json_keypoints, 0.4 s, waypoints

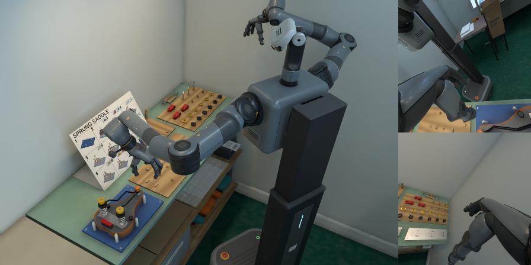R 551 -254 500, 0 0 -100, 100 0 0, 96, tips 17 -13 122, 29 106 123, 6 107 125, -18 107 121. L 214 521 229, -3 0 -100, 57 82 -2, 60, tips 17 -8 123, 27 -85 125, 6 -85 124, -13 -40 67. Base. Camera -789 953 1287, 65 -44 -62, -54 -84 3
{"right": {"points": [550.6, -253.6, 620.4, 492.5, -253.5, 500.4, 608.5, -253.6, 500.4], "thumb": [16.8, -12.7, 121.9], "index": [29.1, 106.0, 123.5], "middle": [5.6, 107.0, 124.6], "ring": [-18.0, 106.8, 121.1]}, "left": {"points": [218.3, 520.8, 348.7, 237.1, 553.8, 228.1, 191.2, 488.5, 229.5], "thumb": [16.7, -8.5, 123.3], "index": [27.0, -84.7, 124.7], "middle": [5.6, -85.0, 124.3], "ring": [-13.1, -40.4, 66.7]}, "base": [0.0, 0.0, 0.000]}

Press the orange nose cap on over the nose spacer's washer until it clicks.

{"done": true}
